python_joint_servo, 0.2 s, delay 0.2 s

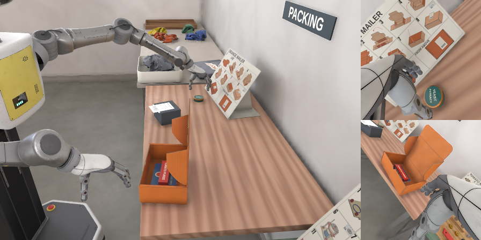R joints 68 96 -92 137 44 -27 48, 522 -301 173, 7 5 -100, 81 57 9, 104, tips 9 -10 133, 25 113 135, 7 113 136, -12 113 132. L joints 74 69 -106 57 108 -23 8, 747 653 81, 1 6 -100, -99 -11 -2, 86, tips 10 0 134, 25 -102 135, 6 -102 135, -11 -103 131. Torso joints 719. Base. Camera 807 -876 756, -10 86 -51, 99 12 1
right.servo_j([1.190, 1.678, -1.602, 2.397, 0.776, -0.475, 0.841])
right.gripper.move(0.104)
right.move_thumb(0.009, -0.010, 0.133)
right.move_index(0.025, 0.113, 0.135)
right.move_middle(0.007, 0.113, 0.136)
right.move_ring(-0.012, 0.113, 0.132)
left.servo_j([1.286, 1.199, -1.843, 0.991, 1.884, -0.396, 0.134])
left.gripper.move(0.086)
left.move_thumb(0.010, 0.000, 0.134)
left.move_index(0.025, -0.102, 0.135)
left.move_middle(0.006, -0.102, 0.135)
left.move_ring(-0.011, -0.103, 0.131)
torso.move(0.719)
base.move(0.000, 0.000, 0.000)

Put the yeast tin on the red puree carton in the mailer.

right.servo_j([1.192, 1.679, -1.603, 2.397, 0.781, -0.475, 0.839])
right.move_thumb(0.009, -0.009, 0.133)
right.move_ring(-0.012, 0.112, 0.132)
left.servo_j([1.218, 1.139, -1.828, 0.915, 1.938, -0.357, 0.075])
left.gripper.move(0.078)
left.move_thumb(0.011, -0.005, 0.134)
left.move_index(0.025, -0.097, 0.135)
left.move_middle(0.006, -0.099, 0.135)
left.move_ring(-0.011, -0.098, 0.131)
